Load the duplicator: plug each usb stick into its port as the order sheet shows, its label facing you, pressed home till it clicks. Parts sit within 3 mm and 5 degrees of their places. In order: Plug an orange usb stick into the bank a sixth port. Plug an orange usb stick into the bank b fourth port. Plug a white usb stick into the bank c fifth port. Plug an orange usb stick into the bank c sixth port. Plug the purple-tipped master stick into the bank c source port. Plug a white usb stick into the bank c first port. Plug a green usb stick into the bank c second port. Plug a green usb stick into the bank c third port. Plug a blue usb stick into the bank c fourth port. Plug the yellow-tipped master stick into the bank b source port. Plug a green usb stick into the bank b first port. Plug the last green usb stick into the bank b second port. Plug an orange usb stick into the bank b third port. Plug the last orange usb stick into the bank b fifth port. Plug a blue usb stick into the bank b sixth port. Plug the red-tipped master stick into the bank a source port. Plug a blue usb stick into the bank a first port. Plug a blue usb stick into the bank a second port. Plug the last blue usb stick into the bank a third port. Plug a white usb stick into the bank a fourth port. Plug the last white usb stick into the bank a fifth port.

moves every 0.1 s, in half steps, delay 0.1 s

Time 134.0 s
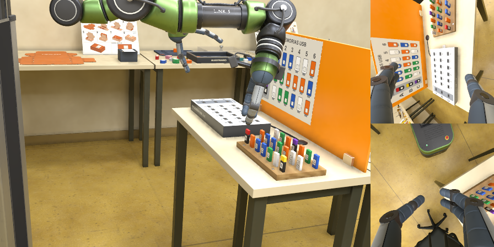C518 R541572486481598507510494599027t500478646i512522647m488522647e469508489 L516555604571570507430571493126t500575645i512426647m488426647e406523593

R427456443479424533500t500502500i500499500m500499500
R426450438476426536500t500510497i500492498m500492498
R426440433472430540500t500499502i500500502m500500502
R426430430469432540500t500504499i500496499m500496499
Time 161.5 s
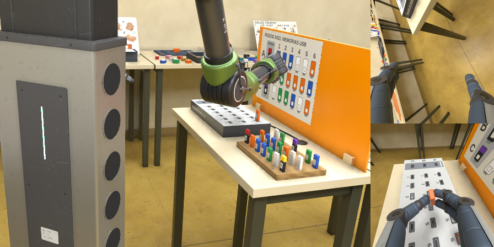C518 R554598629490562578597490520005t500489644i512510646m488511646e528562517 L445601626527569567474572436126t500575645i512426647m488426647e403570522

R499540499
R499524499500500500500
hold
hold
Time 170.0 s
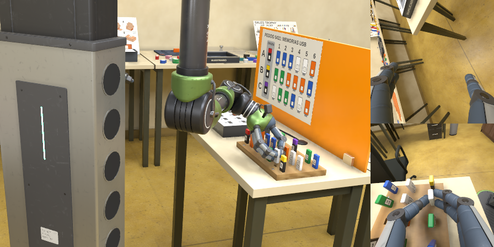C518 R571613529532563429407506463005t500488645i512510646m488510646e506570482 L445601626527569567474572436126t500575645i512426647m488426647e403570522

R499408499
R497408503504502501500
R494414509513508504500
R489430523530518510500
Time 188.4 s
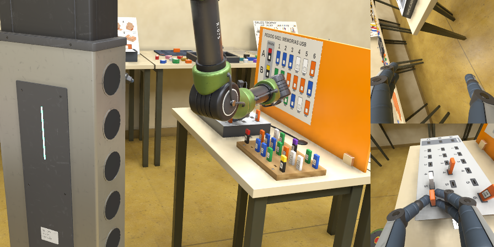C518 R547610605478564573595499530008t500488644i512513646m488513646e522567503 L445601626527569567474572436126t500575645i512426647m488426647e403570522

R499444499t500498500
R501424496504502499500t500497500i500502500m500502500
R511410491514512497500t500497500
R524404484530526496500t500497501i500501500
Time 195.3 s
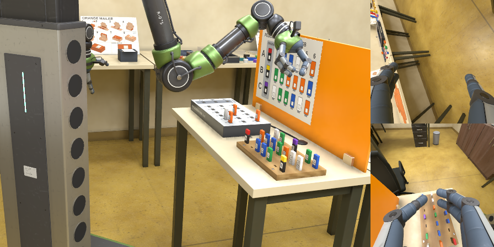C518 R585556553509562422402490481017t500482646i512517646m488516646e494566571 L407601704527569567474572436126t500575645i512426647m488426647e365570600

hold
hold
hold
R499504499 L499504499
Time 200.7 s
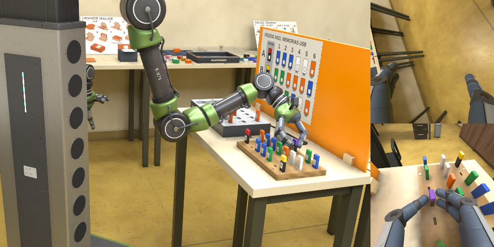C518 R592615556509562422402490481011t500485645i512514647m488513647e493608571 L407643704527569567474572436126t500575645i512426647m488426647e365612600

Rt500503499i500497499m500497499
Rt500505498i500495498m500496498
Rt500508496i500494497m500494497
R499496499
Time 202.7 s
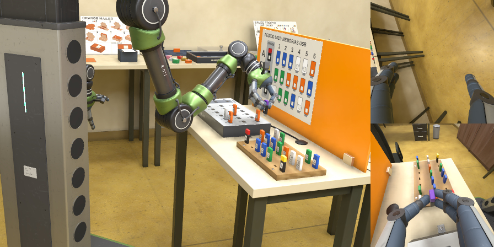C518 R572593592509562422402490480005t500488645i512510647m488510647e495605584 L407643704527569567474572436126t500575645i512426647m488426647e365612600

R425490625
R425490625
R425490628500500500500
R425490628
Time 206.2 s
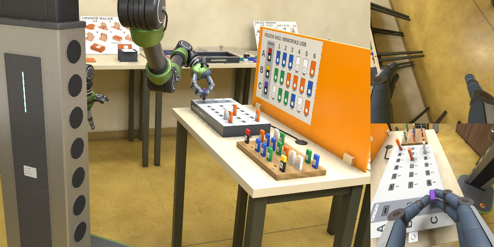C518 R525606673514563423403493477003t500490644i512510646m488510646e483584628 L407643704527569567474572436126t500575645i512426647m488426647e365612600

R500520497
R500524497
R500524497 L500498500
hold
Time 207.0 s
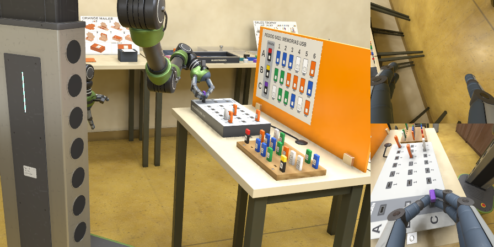C518 R525609673514563423403493477003t500490644i512510646m488510646e483584628 L407643704527569567474572436126t500575645i512426647m488426647e365612600

hold
R499496499500500500500
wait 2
Rt500517492i500484493m500484493
R499498499t500506498i500494498m500494498
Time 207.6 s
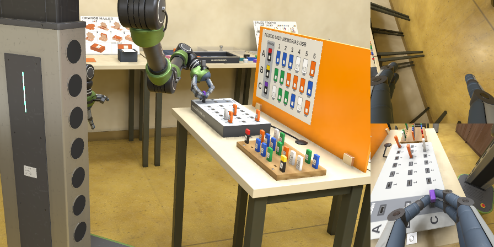C518 R525608673513562423403492477003t500490644i512510646m488510646e482584628 L407642704527569567474572436126t500575645i512426647m488426647e365612600

Rt500499500i500501500m500501500
R499494499t500498500i500502500m500502500
R500482497t500498499i500503499m500503499
R500466497t500497499i500504499m500504499
R500444497500496497500i500503500m500503500
R501428493501492496500t500498500i500503500m500504500
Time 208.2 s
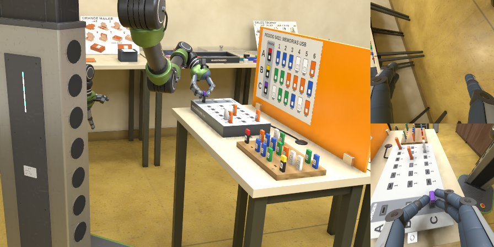C518 R525606673514563423403493477010t500486644i512513646m488513646e482584628 L407642704527569567474572436126t500575645i512426647m488426647e365611600

R517430472501492496500t500498501i500502501
R533444443m500502500
R556466412499500499500t500498501
R571482391499506501500i500501500
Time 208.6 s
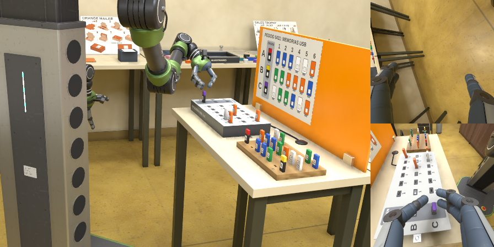C518 R527596670518563424404495473016t500483645i512516647m488516646e483585627 L407643704527569567474572436126t500575645i512426647m488426647e365612600

R581492378497508503500
R584498372497510506500
R582500371
R582500371
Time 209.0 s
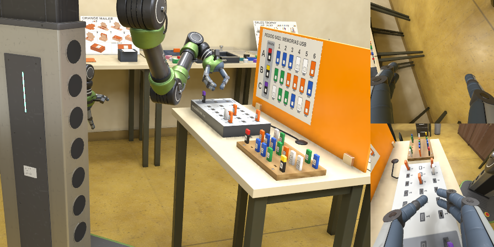C518 R539594652514563424403493476017t500482645i512517647m488517646e488593616 L407642704527569567474572436126t500575645i512426647m488426647e365612600

R581500369499502501500
R581500369
R581502372497502500500
R581502372
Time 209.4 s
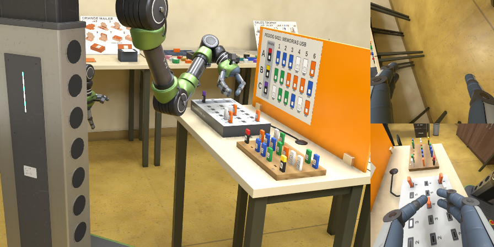C518 R552594632511563423403491479017t500482645i512517647m488517646e492599604 L407642704527569567474572436126t500575645i512426647m488426647e365612600

R581502372
R582500371500502500500
R581500369
R580500371
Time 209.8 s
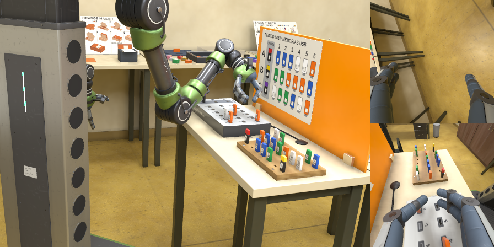C518 R565595611510562422403491480017t500482645i512517647m488517646e495602594 L407642704527569567474572436126t500575645i512426647m488426647e365612600

R577504376
R573510386499500499500
R557528408
R542546432
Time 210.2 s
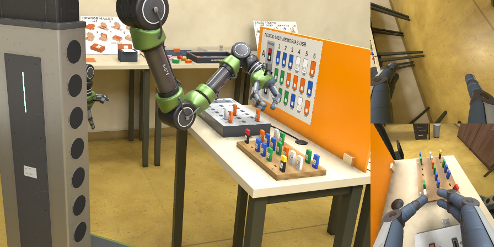C518 R578596592509562422402491481017t500482645i512517647m488517646e498604586 L407642704527569567474572436126t500575645i512426647m488426647e365612600

R522566460500500500500
R508578480
R501578493
R500570497
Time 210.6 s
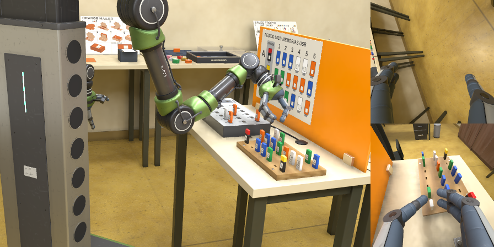C518 R583605583509562422402490481017t500482645i512517647m488517646e496606581 L407642704527569567474572436126t500575645i512426647m488426647e365612600

R499556499
R499540499
R496524499
hold
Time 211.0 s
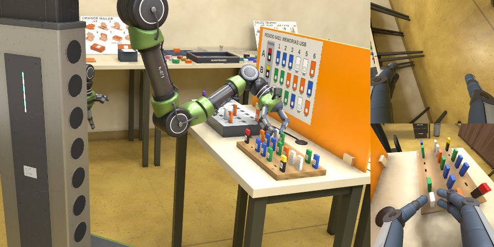C518 R583615583509562422402490481017t500482645i512517647m488517646e493607578 L407642704527569567474572436126t500575645i512426647m488426647e365612600

hold
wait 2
R500500500t500501500i500498500
Rt500504499i500496499m500497500
R500500500t500504500i500495500
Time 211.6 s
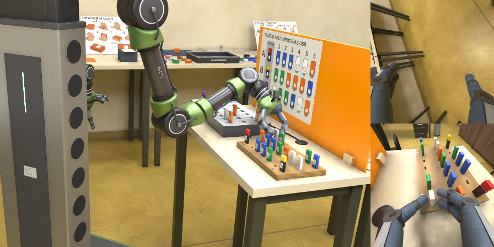C518 R583616583509562422402490481017t500482645i512517647m488517646e492607578 L407642704527569567474572436126t500575645i512426647m488426647e365612600

R500500500i500495500m500496500
Rt500503501m500496501
Rt500503500i500497500m500496500
Rt500501500m500499500
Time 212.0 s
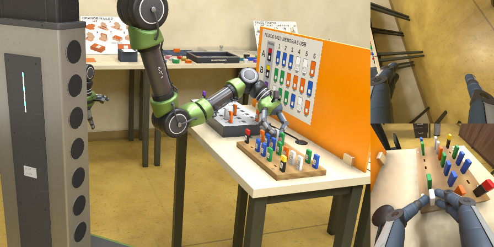C518 R583617583509562422402490481009t500487645i512512647m488513646e492607578 L407642704527569567474572436126t500575645i512426647m488426647e365612600

Rt500504498i500496498m500498498
Rt500507497i500494498m500496498
R499496499t500507497i500494498m500495498
R499484499t500507497i500494498
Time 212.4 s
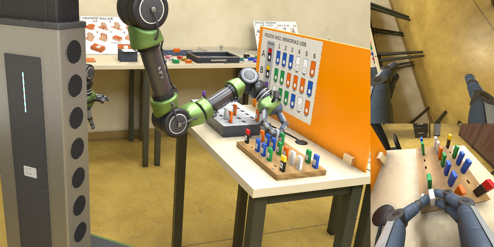C518 R583617583509562422402490481006t500488645i512510646m488511646e493607578 L407642704527569567474572436126t500575645i512426647m488426647e365612600

R499468499
R499446499
R499428499
R499414499
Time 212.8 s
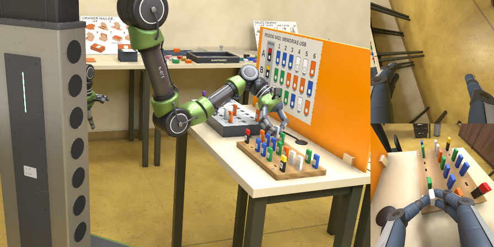C518 R583613583509562422402490481005t500489644i512510646m488511646e494607579 L407642704527569567474572436126t500575645i512426647m488426647e365612600

R497410500
R494408503
R487414513
R471432538
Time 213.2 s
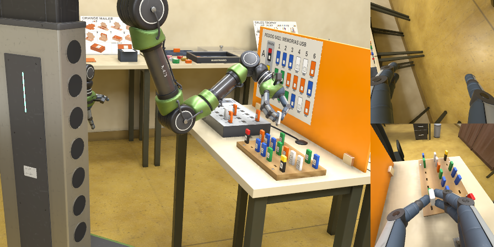C518 R583599583509562422402490481005t500489644i512510646m488511646e498605582 L407642704527569567474572436126t500575645i512426647m488426647e365612600

R451454567
R431474592
R420486607
R415494615
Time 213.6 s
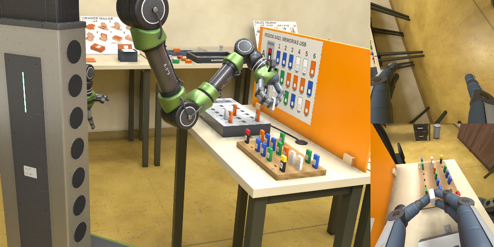C518 R577591592510562422402491480005t500489644i512510646m488511646e499603587 L407642704527569567474572436126t500575645i512426647m488426647e365612600

R413496617
R412498618
R412498618
R412498618
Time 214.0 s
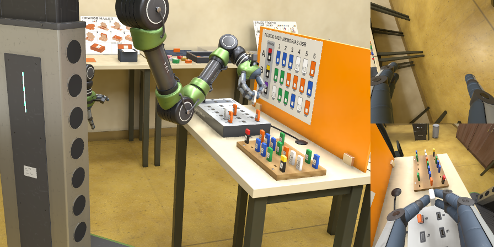C518 R564590611510562422402491480005t500489644i512510646m488511646e496602595 L407642704527569567474572436126t500575645i512426647m488426647e365612600

R412500618500500500500i500493497
R412498618501498499500
R412498618500496497500
R410498617501492493500
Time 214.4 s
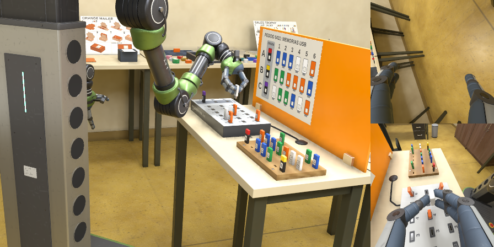C518 R550590630510562422402491480005t500489644i512510646m488511646e492598605 L407642704527569567474572436126t500575645i512426647m488426647e365612600

R412500615501488490500
R417506607503488491500
R427514597503490494500
R445534570
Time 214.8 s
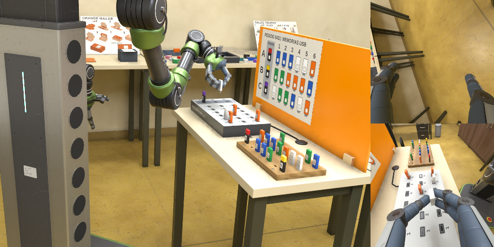C518 R537590649517561423403495475005t500489644i512510646m488511646e486594614 L407642704527569567474572436126t500575645i512426647m488426647e365612600

R465552544501500501500
R482562521500504506500
R494562509501506507500
R499550501501508507500
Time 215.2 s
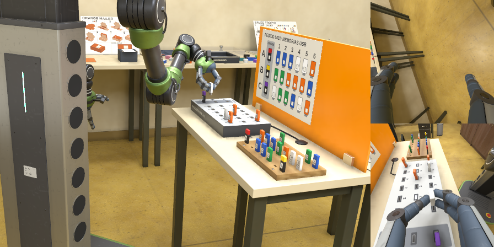C518 R530597658519562423404496473005t500489644i512510646m488511646e483593618 L407643704527569567474572436126t500575645i512426647m488426647e365612600

R501538499
R500522497
hold
hold
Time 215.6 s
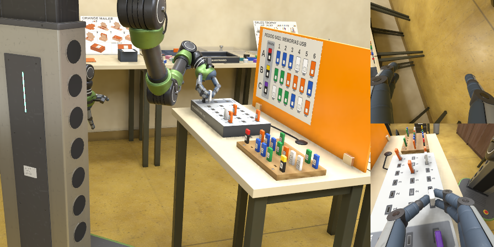C518 R530604659514562423403493477005t500489644i512510646m488511646e483593617 L407642704527569567474572436126t500575645i512426647m488426647e365612600

hold
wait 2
R501508496t500509497i500491497m500493498
R501516493t500517492i500485493m500487495
R501518493t500523487i500480490m500482492
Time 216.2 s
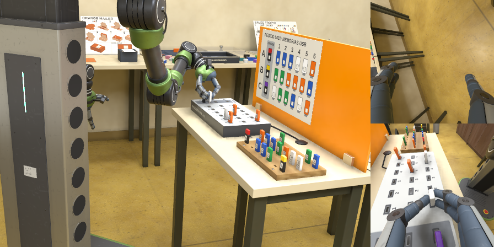C518 R530605659514562423403493477005t500489645i512510646m488511646e483593617 L407642704527569567474572436126t500575645i512426647m488426647e365612600

R500516494t500523487
R500516497t500523487i500479489m500482491
R500516497
R499520499
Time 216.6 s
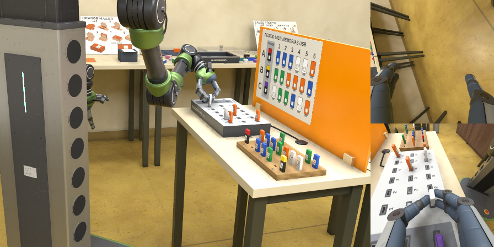C518 R530608658514562423403493477003t500490644i512509646m488510646e483594616 L407642704527569567474572436126t500575645i512426647m488426647e365612600

R499522499
R499524499
hold
R500510497t500523487i500480491m500482491
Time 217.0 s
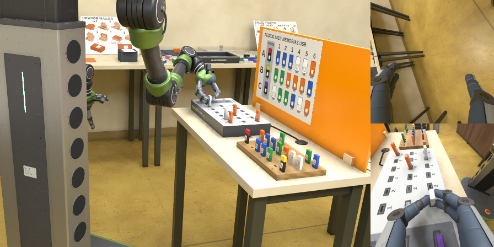C518 R530610658514562423403493477003t500490644i512509646m488510645e483594616 L407642704527569567474572436126t500575645i512426647m488426647e365611600

R500496497
R500494497
hold
hold
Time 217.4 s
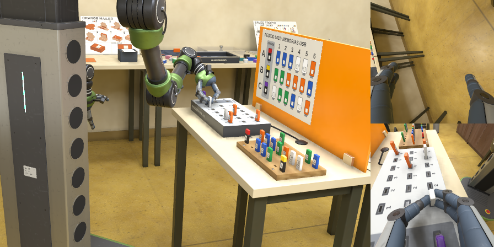C518 R530610658514562423403493477003t500490644i512510646m488510646e483594616 L407643704527569567474572436126t500575645i512426647m488426647e365612600

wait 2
R499498499t500518491i500484493m500486494
Rt500506497i500494498m500495498
Rt500499500i500501500m500501500
R500494500t500498500i500502500m500502500
R501482499t500498500i500503500m500503500
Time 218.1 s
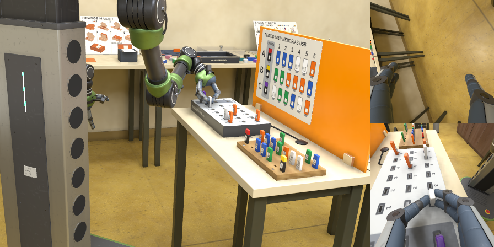C518 R530610658514562423403493477005t500488644i512510646m488511646e483594615 L407642704527569567474572436126t500575645i512426647m488426647e365612600

R501464499t500498500i500503500m500503500
R499442499500496497500
R500426494501494496500t500498500i500503500
R505424477500492494500t500498501i500503500m500502500
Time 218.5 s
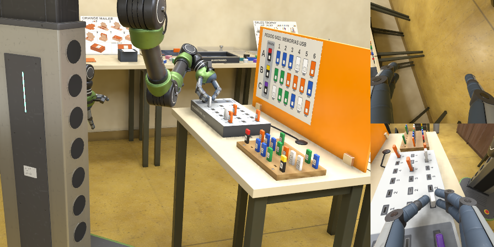C518 R530606658514562423403493476011t500486644i512514647m488514646e483593616 L407642704527569567474572436126t500575645i512426647m488426647e365611600

R518434453t500497501
R536458421499502499500
R550480392499506504500
R560496374497508506500t500499500
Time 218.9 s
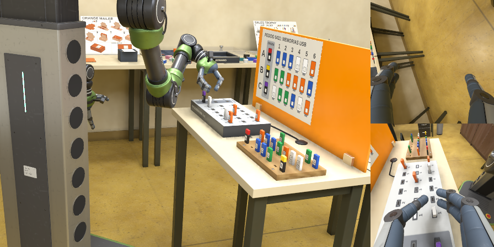C518 R532595652518562424404495473016t500483645i512516647m488516646e484595614 L407643704527569567474572436126t500575645i512426647m488426647e365612600

R564506364497508506500
R564508361
R564510358499504501500
R563510359
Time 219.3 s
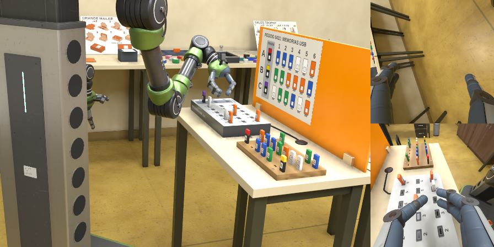C518 R542595632513562423403492477017t500482645i512517647m488516646e487601602 L407642704527569567474572436126t500575645i512426647m488426647e365612600

R563510359500502500500
R563510359
R563510359499502501500
R563510359
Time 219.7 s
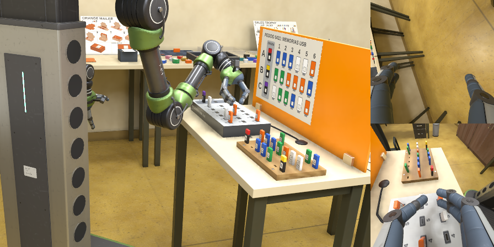C518 R553597610511563423403492479017t500482645i512517647m488516646e487606589 L407642704527569567474572436126t500575645i512426647m488426647e365612600

R563510359
R563510359
R563510359
R563512359500502500500
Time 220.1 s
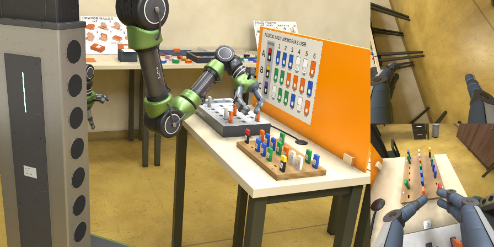C518 R563599587510562423403491480017t500482645i512517647m488516646e486609578 L407642704527569567474572436126t500575645i512426647m488426647e365612600

R563512359
R560514365
R554518377
R543536402499500499500
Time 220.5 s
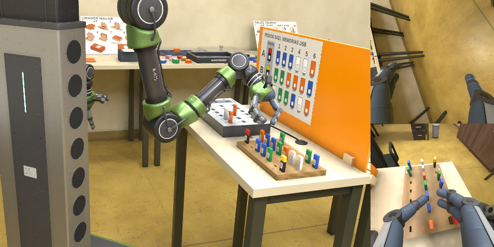C518 R573601565509563423402490481017t500482645i512517647m488516646e486610571 L407642704527569567474572436126t500575645i512426647m488426647e365612600

R529552430
R517564460
R507564482
R503554494
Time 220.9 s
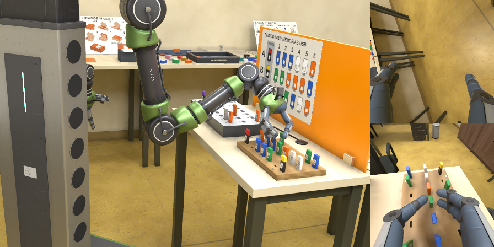C518 R579608552509562422402490481017t500482645i512517647m488516646e484610568 L407642704527569567474572436126t500575645i512426647m488426647e365612600

R499540499
R499524499
hold
hold
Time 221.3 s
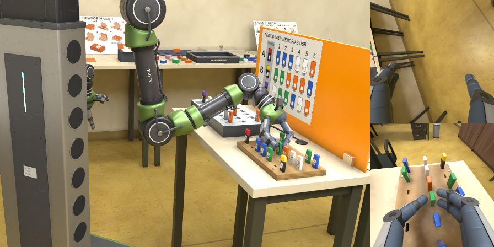C518 R579615552509562422402490481017t500482645i512517647m488516646e481611567 L407642704527569567474572436126t500575645i512426647m488426647e365612600

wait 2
R500500500m500501500
Rt500503499i500497499m500499500
R499500501t500502500i500497500m500498500
R497500500t500504500i500495500m500496500
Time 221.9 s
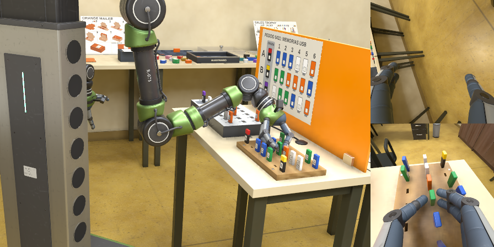C518 R579616552509562422402490481017t500483645i512516646m488517646e480611566 L407642704527569567474572436126t500575645i512426647m488426647e365612600

Rt500503501
Rt500504500i500496500m500496500
Rt500503500m500496500
Rm500499500
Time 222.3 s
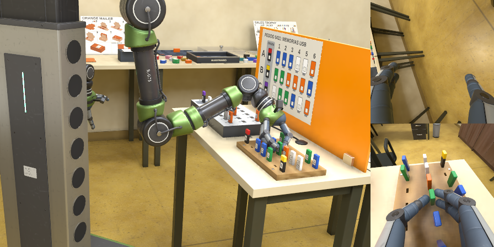C518 R579617552509562422402490481008t500487645i512512647m488513646e480611566 L407642704527569567474572436126t500575645i512426647m488426647e365612600

Rt500504498i500496498m500498499
Rt500508496i500494497m500496498
Rm500495498
R499496499i500494498m500495498
